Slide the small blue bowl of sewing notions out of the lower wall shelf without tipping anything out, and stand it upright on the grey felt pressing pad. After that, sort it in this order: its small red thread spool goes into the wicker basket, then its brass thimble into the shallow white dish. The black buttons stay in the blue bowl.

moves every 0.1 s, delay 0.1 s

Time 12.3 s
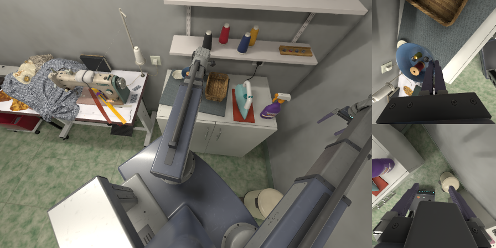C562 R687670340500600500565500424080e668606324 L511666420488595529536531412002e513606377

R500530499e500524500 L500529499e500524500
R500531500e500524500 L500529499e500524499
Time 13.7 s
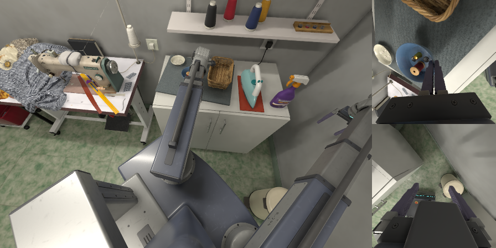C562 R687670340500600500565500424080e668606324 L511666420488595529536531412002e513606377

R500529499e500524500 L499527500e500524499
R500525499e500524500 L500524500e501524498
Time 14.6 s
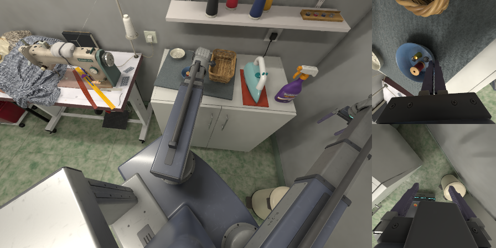C562 R687670340500600500565500424080e668607324 L511666420487594530536533413002e513607376

hold
L500500499499500499500
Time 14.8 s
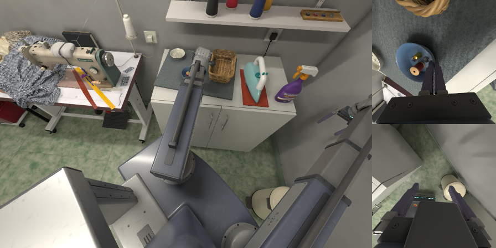C562 R687670340500600500565500424080e668607324 L511666420488595530536532412002e513607377

hold
hold
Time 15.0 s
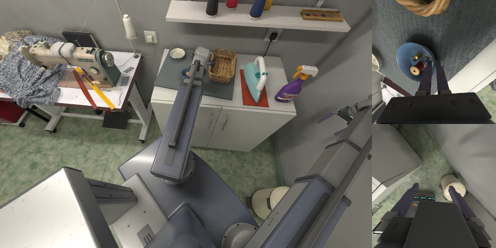C562 R687670340500600500565500424080e668607324 L511666420488595529536531412010e512607377

hold
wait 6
L500499499500500497500
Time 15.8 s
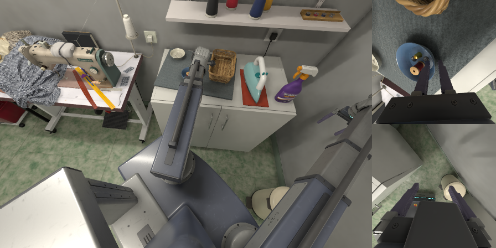C562 R687670340500600500565500424080e668607324 L511667420489595529537531412020e512607377

L500500499500501494500
L499500499501503489500
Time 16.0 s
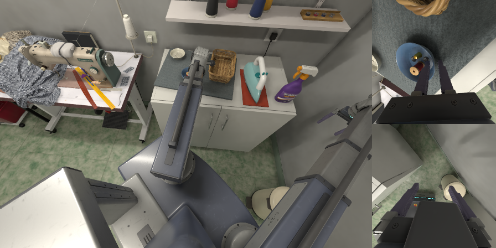C562 R687670340500600500565500424080e668607324 L511667420490595529537530412020e512607377

L499498498501504484500
L500495498502505481500
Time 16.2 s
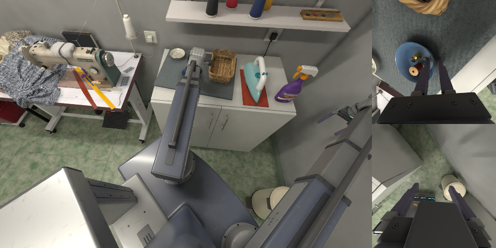C562 R687670340500600500565500424080e668607324 L511667419499596529537527411020e508607377

L501492498502505480500
L501490498501504480500
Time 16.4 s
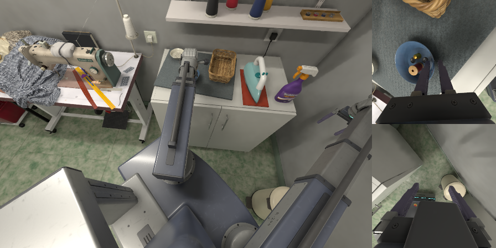C562 R687670340500600500565500424080e668607324 L511666419514594530538523410020e502607375

L501488498500503480500
L500485499499503480500
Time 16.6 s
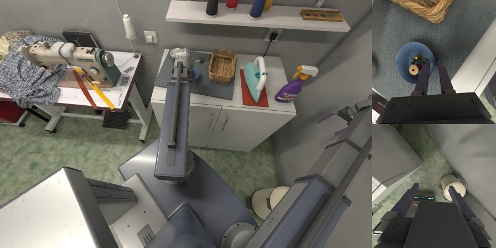C562 R687670340500600500565500424080e668607324 L511664419527591530539519410020e495607375

L499483500498503480524
L496482505497502481500
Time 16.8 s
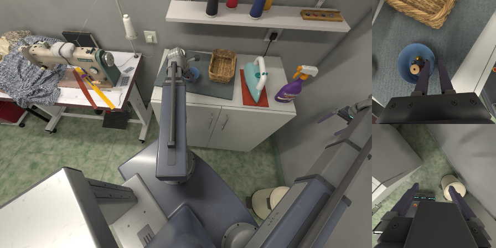C562 R687670340500600500565500424080e668607324 L511661419540587529539513409020e489607375

L493483512497501484500
L486487520497501489500
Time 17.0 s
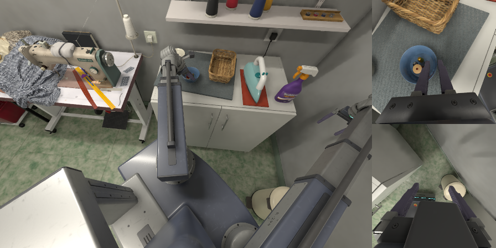C562 R687670340500600500565500424080e668607324 L510658420552581527539506408020e482607377

L483492524498501493500
L484495521
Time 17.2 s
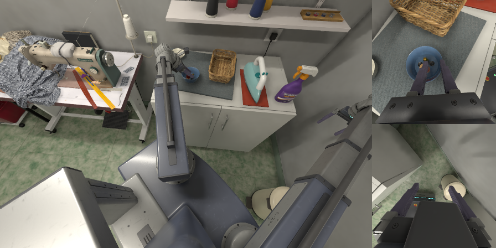C562 R687670340500600500565500424080e668607324 L507656424557578525539501408035e477607382

L489497515499500498500
L494498507
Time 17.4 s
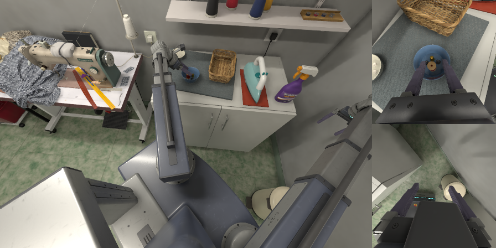C562 R687670340500600500565500424080e668607324 L504655428559577525538500408044e472607388

hold
hold
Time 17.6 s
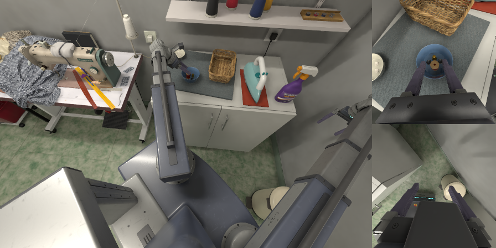C562 R687670340500600500565500424080e668607324 L503655430560577524538499408044e471607390

hold
hold
L500502500500500503500
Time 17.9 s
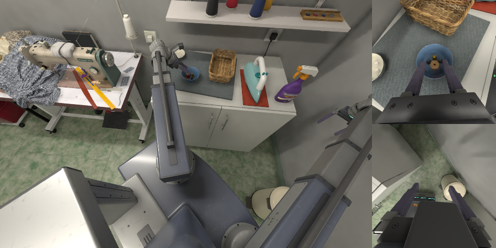C562 R687670340500600500565500424080e668607324 L503655430560577524538499408044e471607390

L501506500499500506500
L501512499497500510500
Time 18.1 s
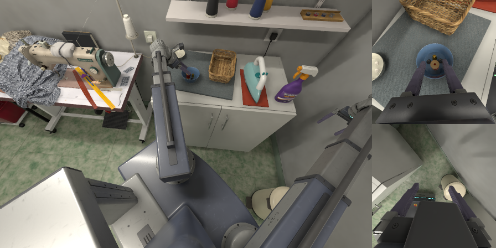C562 R687670340500600500565500424080e668607324 L503655430559577524538500408044e471607390

R500499500 L501515499495500512500
L500516500495500514500
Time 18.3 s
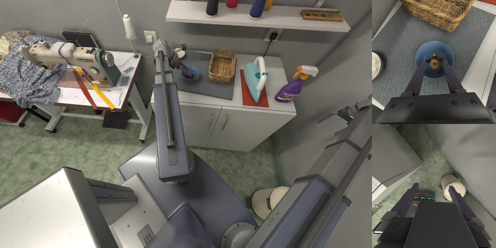C562 R687670340500600500565500424080e668607324 L503659430552583522538500408044e474607391

L500514500495500513500
L500510499496500510500
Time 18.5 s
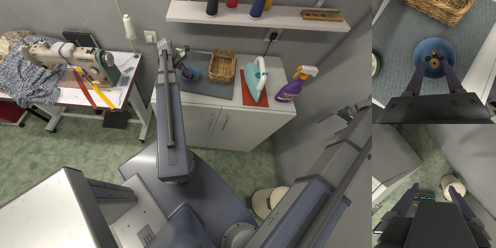C562 R687670340500600500565500424080e668607324 L503662430544588519538501408044e478607393

L500506499497500507460
L500503499498500504460
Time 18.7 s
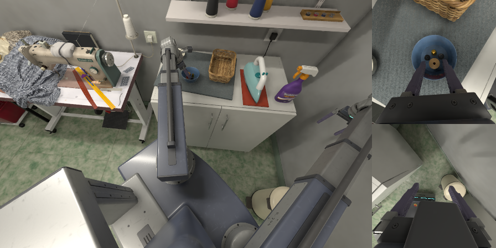C562 R687670340500600500565500424080e668607324 L503664430538591516538500408044e481607394

L500501500499500502460
L500499500500500501460
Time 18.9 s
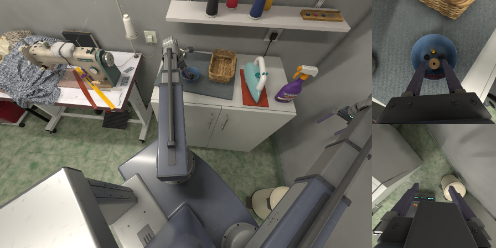C562 R687670340500600500565500424080e668607324 L503665430536592515538500408038e483607395

L500499499500500501466
hold
